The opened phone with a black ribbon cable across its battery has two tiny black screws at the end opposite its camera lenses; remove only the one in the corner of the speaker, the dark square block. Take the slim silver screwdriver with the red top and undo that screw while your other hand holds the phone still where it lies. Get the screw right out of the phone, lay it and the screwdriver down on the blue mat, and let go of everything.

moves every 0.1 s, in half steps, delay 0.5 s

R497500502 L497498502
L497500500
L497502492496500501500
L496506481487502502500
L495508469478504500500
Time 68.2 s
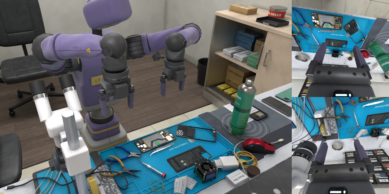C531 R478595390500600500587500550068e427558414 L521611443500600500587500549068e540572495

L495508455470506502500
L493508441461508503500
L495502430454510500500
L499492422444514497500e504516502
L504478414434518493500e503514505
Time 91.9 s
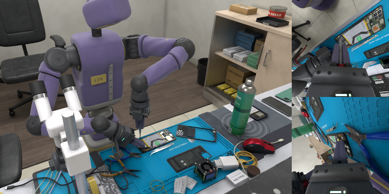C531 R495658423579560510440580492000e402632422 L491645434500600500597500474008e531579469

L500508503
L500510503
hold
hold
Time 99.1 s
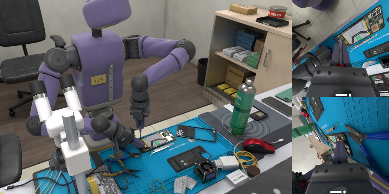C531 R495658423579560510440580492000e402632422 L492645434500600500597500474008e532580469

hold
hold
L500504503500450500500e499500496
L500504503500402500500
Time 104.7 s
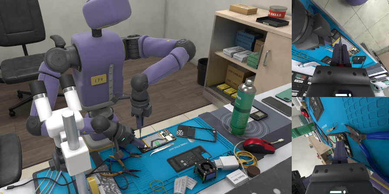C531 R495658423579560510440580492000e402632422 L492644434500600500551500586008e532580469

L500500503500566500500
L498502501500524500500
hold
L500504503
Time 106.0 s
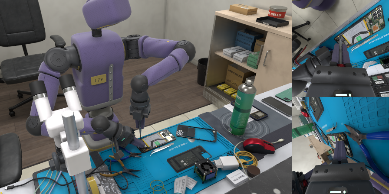C531 R495658423579560510440580492000e402632422 L492645434500600501597500474008e532581469

L500504503500382500500
L498504504500382500500
L498504504500382500500
L497504502500384500500
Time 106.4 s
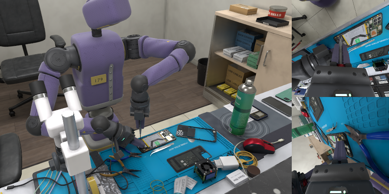C531 R495658423579560510440580492000e402632422 L492645434500600501600500510008e532581469

L497504502500384500500e499498496
R500498503 L500504503498382501500
L500504503498382501500
R500500503 L498504501500384500500
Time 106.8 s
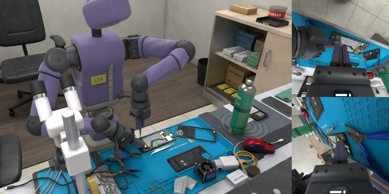C531 R495658423579560510440580492000e402632422 L492645434500600500564500577008e532581469

L498504501500384500500e495498496
L500504503498382501500
L500504503498382501500
L498504501500382500500
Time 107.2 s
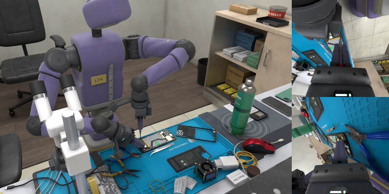C531 R495658423579561510440580493000e402632422 L492645434500600500470500596008e532580469

L498504501500382500500e498500497
L500504503500382500500
L500504503498384501500
L500504503500384500500e499498498
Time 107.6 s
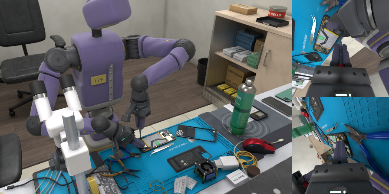C531 R495658423579560510440580492000e402632422 L492645434500600500407500538008e532580469

L500504503500382500500
L500504503500382500500
L500504503500390500500
L500504503500432500500
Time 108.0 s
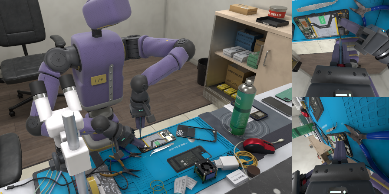C531 R495658423579560510440580492000e402632422 L492645434500600500407500462008e531579469

L498504501500476500500
hold
hold
L498498504
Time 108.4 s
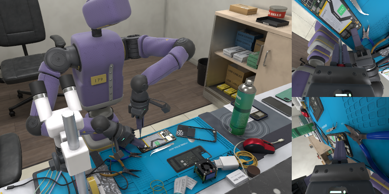C531 R495658423579560510440580492000e402632422 L492645434500600500479500402008e531579469

L500492503500508500500
L498492501500548500500
L498496501500592500500e500498500
L500498503500612500500
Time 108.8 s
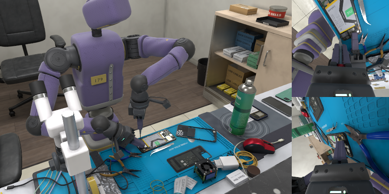C531 R495658423579560510440580492000e402632422 L492645434501600500489500401008e531579469

L500498503498614501500
L500498503498614501500
L500500503500614500500e499502498
L498500501500616500500
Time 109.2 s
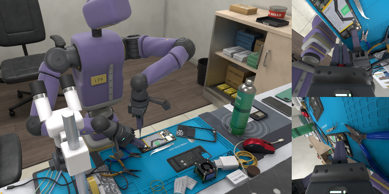C531 R495658423579560510440580493000e402632422 L492644434501600500454500411008e531578469

L498498501500616500500
L500498503500614500500
L500500503500614500500
R500502503 L500500503500616500500e500500500
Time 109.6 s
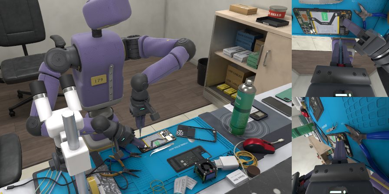C531 R495658423579561510440580492000e402632422 L492644434500600500402500478008e532579469

L500498503500616500500
R500500503 L498498501500616500500
L500500500500616500500
L501500502500616500500
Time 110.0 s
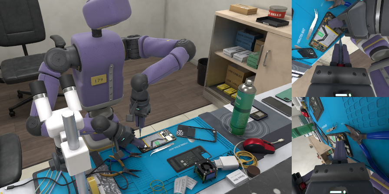C531 R495658423579560510440580492000e402632422 L491644434500600500421500562008e532580469

L500498503500614500500e500500497
L498498504500614500500
L500500503500616500500
L500500503500616500500
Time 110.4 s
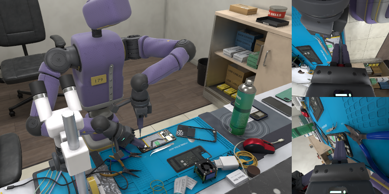C531 R495658423579560510440580492000e402632422 L491644434500600500487500599008e532580469

L500498503500614500500e498500497
L500498503502614499500
L498500501500608500500
L498502501500568500500
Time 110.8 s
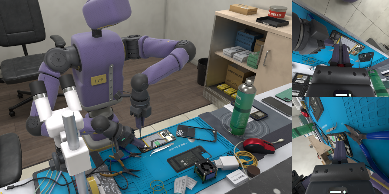C531 R495658423579560510440580492000e402632422 L492644434500600500576500564008e532581470

hold
L500502503
L500504503
L500504503
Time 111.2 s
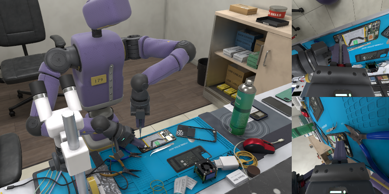C531 R495658423579560510440580492000e402632422 L492644434500600501599500484008e532582469

L500504503
hold
L500504503500502500500
hold
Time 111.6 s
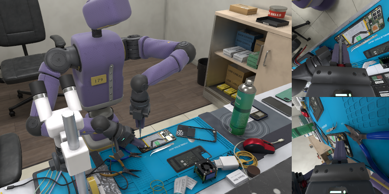C531 R495658423579560510440580492000e402632422 L492645434500600501597500475008e532582469

hold
L500504503500450500500
L500504503500400500500e499498498
L500504503500386500500
L500504503500384500500
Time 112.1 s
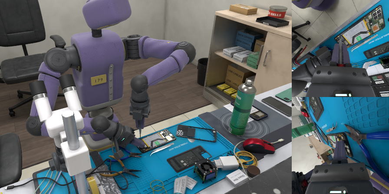C531 R495658423579560510440580492000e402632422 L492645434500600501597500474008e532582469

L500504503500382500500
L500504503500382500500
L500504503500384500500e499496498
L500504503500384500500
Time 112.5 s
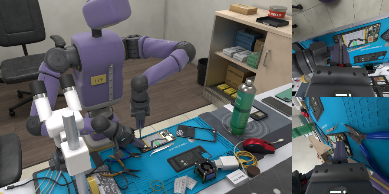C531 R495658423579560510440580492000e402632422 L492645434500600500595500531008e532582469

L498504504500382500500
L498504504500382500500
L500504503500384500500
L500504503500384500500
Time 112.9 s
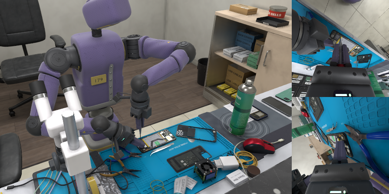C531 R495658423579560510440580492000e402632422 L492645434500600500546500589008e532582469

L500504503500382500500e498498497
L500504503500384500500
L500504503500384500500
L500504503500382500500
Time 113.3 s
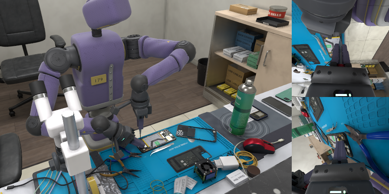C531 R495658423579560510440580492000e402632422 L491645434500600500450500587008e532582469

L498504504500382500500e497500495
L498504504500384500500
L500504503500384500500
L500504503500382500500
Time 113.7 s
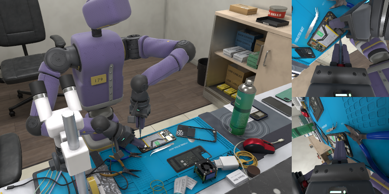C531 R495658423579560510440580492000e402632422 L492645434500600500404500527008e532581469

L500504503498382501500e500500497
L500504503498390501500
L498504501501432502500
L498504501501476502500
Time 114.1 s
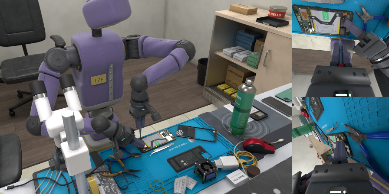C531 R495658423579560510440580492000e402632422 L492645434501600500425500434008e532581469

hold
hold
L497498502
L497492502500508500500
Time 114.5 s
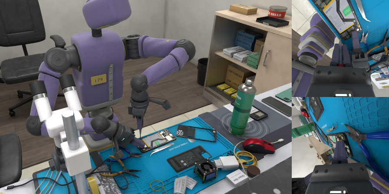C531 R495658423579560510440580492000e402632422 L492645434501600500487500401008e532580469

L500492503500548500500
L501496502500592500500
L501498502500610500500e501500502
L498498501500614500500
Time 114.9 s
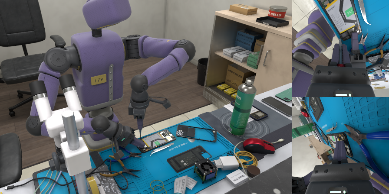C531 R495658423579560510440580492000e402632422 L492645434500600500489500401008e532580469

L498500501500616500500
L500500503498616501500
L500498503498614501500e503502500
L500498503500614500500
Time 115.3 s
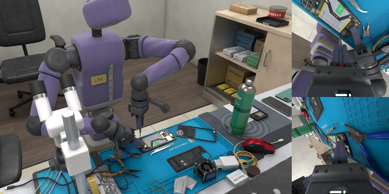C531 R495658423579560510440580492000e402632422 L492644434500600500445500416008e532580469

L500498503500616500500
L500500503500616500500
L498500501500616500500e498500497
L498498501500614500500
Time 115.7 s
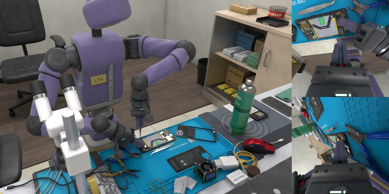C531 R495658423579560510440580492000e402632422 L492644434500600500401500489008e532581469

L500498503500614500500
L500500503500616500500
L500500503500616500500
L500498503500616500500e499500498
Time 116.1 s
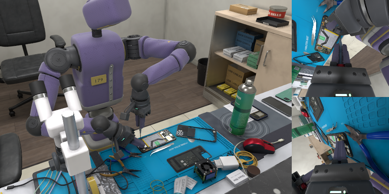C531 R495658423579560510440580492000e402632422 L492644434500600500437500578008e532581470

L500498503500616500500
L500500503500614500500
L501500502502616499500
L500498500502616499500e497498495
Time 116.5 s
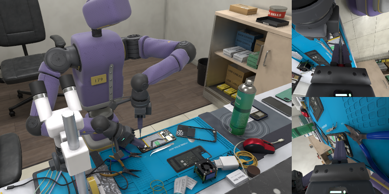C531 R495658423579560510440580492000e402632422 L492644434499600500520500598008e533582470

L498498501500614500500
L500500503500608500500
L500502503500568500500
hold
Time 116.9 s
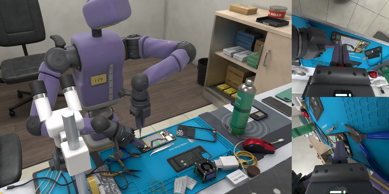C531 R495658423579560510440580492000e402632422 L492644434499600500583500556008e533582470

L498502501
L500504503
L500504503
L500504503
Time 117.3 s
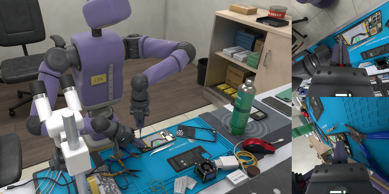C531 R495658423579560510440580492000e402632422 L492644434500600501597500476008e532583469

hold
hold
hold
L498504501500452500500
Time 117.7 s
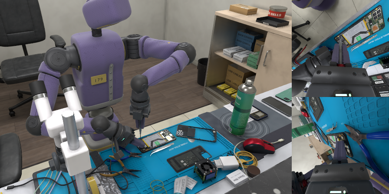C531 R495658423579560510440580492000e402632422 L492645434500600501597500475008e532583469

L498504501500402500500
L498504504498386501500e500498500
L498504504498384501500
L497504502500384500500
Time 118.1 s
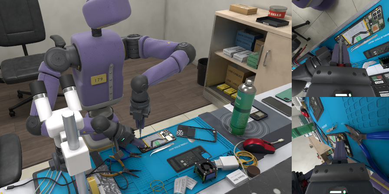C531 R495658423579560510440580492000e402632422 L492645434500600501597500475008e532583469

L497504502500382500500
L498504501498382501500
L498504501498384501500e499502498
L498504501498384501500
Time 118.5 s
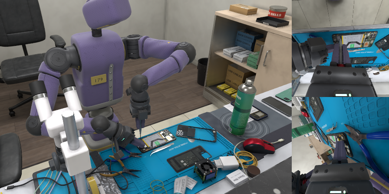C531 R495658423579560510440580492000e402632422 L492645434500600500586500552008e532583469

L498504501498384501500
L498504501498382501500
L498504501498382501500e499502498
L498504501500384500500
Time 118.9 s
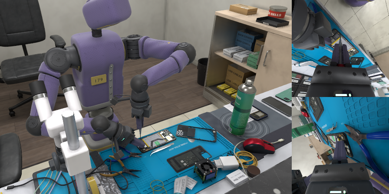C531 R495658423579560510440580492000e402632422 L491645434500600500514500599008e532583469

L498504501500384500500
L500504503498382501500
L500504503497382500500e500498500
L498504501500384500500
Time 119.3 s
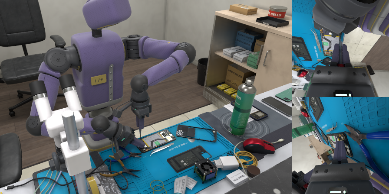C531 R495658423579560510440580492000e402632422 L491645434500600500441500580008e532583469

L498504501500384500500
L500504503500384500500
L500504503500382500500
L500504503500382500500e498498497
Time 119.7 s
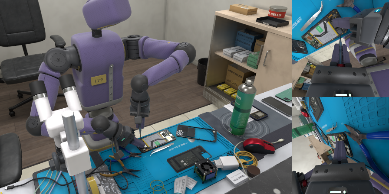C531 R495658423579560510440580492000e402632422 L492645434500600500400500505008e533583469

L498504504500392500500
L498504504500432500500
L500504503500476500500
hold
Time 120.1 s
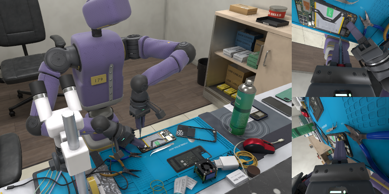C531 R495658423579560510440580492000e402632422 L492645434500600500441500419008e532583469

hold
L498498501
L498492501500508500500
L500492503500548500500
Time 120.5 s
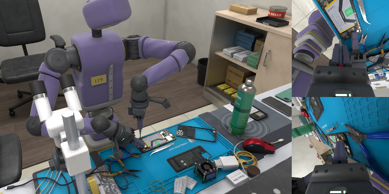C531 R495658423579560510440580492000e402632421 L492645434501600500489500401008e532582469

L500496503500592500500
L500498503500610500500
L500498503500614500500e500500500
L498500501500616500500
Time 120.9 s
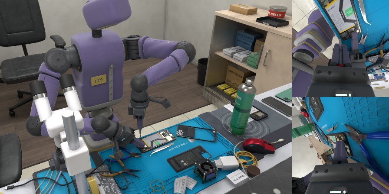C531 R495658423579560510440580493000e402632422 L492644434500600500487500401008e532582469

L498500501500616500500
L500498503500616500500
L500498503500614500500e500498500
L500500503500614500500
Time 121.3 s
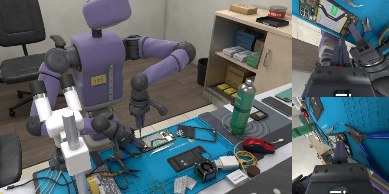C531 R495658423579560510440580492000e402632422 L492644434500600500428500430008e532582469

L498500501500616500500
L498498501501616502500
L500498503501614502500
L500500503500616500500e499498498
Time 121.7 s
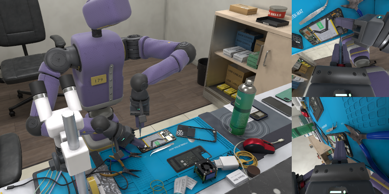C531 R495658423579560510440580492000e402632422 L491644434500600500401500512008e533583470

L500500503500616500500
L500498503500616500500
L500498503500616500500
L500498503500614500500
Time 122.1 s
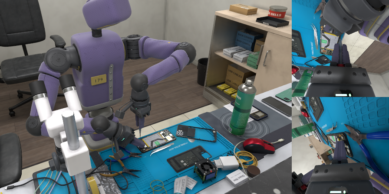C531 R495658423579560510440580492000e402632422 L491644434499600500446500584008e533583469

L501498502500614500500e499502498
L501500502500616500500
L500500503500616500500
L500498503500616500500e499500498
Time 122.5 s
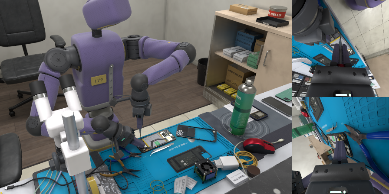C531 R495658423579560510440580492000e402632422 L491644434500600500542500591008e533583470

L498500501500608500500
L498502501500566500500
L500502503500522500500
L500502503
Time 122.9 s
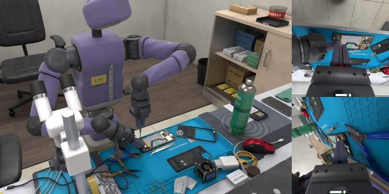C531 R495658423579560510440580492000e402632422 L492644434500600500597500526008e533584470

L500504503
L500504503
L500504503
hold
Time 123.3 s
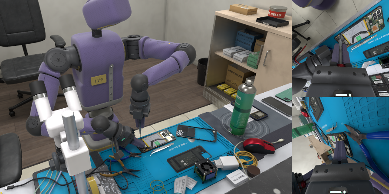C531 R495658423579560510440580492000e402632422 L492644434500600500597500474008e533584470

hold
L500504503500452500500
L500504503500402500500e499498498
L500504503500386500500
L498504501500384500500
